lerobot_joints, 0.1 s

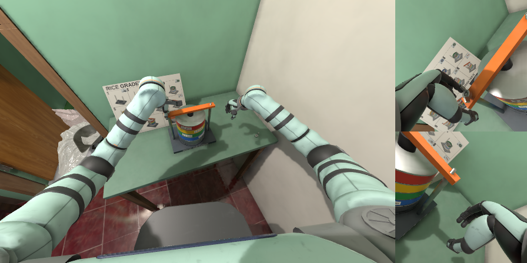R joints 41 43 -30 93 65 -82 49, 563 -223 186, 0 2 -100, 98 21 0, 35, tips 12 16 104, 18 64 105, 4 64 105. L joints 48 17 -27 98 57 -124 88, 540 91 250, -1 0 -100, -100 -7 1, 30, tips 13 -9 105, 12 -66 106, 5 -36 62. Torso joints 329. Base. Head -5 49. Camera 95 -7 671, 61 -6 -79, -9 -100 1
{"right_j1.pos": 40.5, "right_j2.pos": 43.2, "right_j3.pos": -30.4, "right_j4.pos": 93.5, "right_j5.pos": 64.9, "right_j6.pos": -81.9, "right_j7.pos": 49.5, "right_grip.pos": 44, "right_thumb_x.pos": 12.1, "right_thumb_y.pos": 15.7, "right_thumb_z.pos": 104.3, "right_index_x.pos": 17.9, "right_index_y.pos": 63.6, "right_index_z.pos": 105.3, "right_middle_x.pos": 3.6, "right_middle_y.pos": 63.5, "right_middle_z.pos": 104.9, "left_j1.pos": 48.3, "left_j2.pos": 17.3, "left_j3.pos": -27.1, "left_j4.pos": 98.2, "left_j5.pos": 57.1, "left_j6.pos": -124.5, "left_j7.pos": 87.6, "left_grip.pos": 37, "left_thumb_x.pos": 13.0, "left_thumb_y.pos": -8.8, "left_thumb_z.pos": 104.9, "left_index_x.pos": 11.8, "left_index_y.pos": -65.6, "left_index_z.pos": 105.6, "left_middle_x.pos": 5.4, "left_middle_y.pos": -36.2, "left_middle_z.pos": 62.3, "t1.pos": 328.6, "forward.pos": 0.0, "left.pos": 0.0, "turn_left.pos": 0.0, "pan.pos": -5.4, "tilt.pos": 49.5}

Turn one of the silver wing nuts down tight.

{"right_j1.pos": 40.4, "right_j2.pos": 43.4, "right_j3.pos": -30.3, "right_j4.pos": 93.8, "right_j5.pos": 64.9, "right_j6.pos": -82.0, "right_j7.pos": 49.6, "right_grip.pos": 44, "right_thumb_x.pos": 12.2, "right_thumb_y.pos": 15.4, "right_thumb_z.pos": 104.3, "right_index_x.pos": 17.8, "right_index_y.pos": 63.2, "right_index_z.pos": 105.4, "right_middle_x.pos": 3.6, "right_middle_y.pos": 63.6, "right_middle_z.pos": 104.9, "left_j1.pos": 48.7, "left_j2.pos": 14.1, "left_j3.pos": -28.1, "left_j4.pos": 98.3, "left_j5.pos": 56.3, "left_j6.pos": -127.9, "left_j7.pos": 91.4, "left_grip.pos": 39, "left_thumb_x.pos": 13.0, "left_thumb_y.pos": -8.7, "left_thumb_z.pos": 104.8, "left_index_x.pos": 11.7, "left_index_y.pos": -70.1, "left_index_z.pos": 105.0, "left_middle_x.pos": 5.4, "left_middle_y.pos": -36.1, "left_middle_z.pos": 61.6, "t1.pos": 328.6, "forward.pos": 0.0, "left.pos": 0.0, "turn_left.pos": 0.0, "pan.pos": -5.4, "tilt.pos": 49.5}
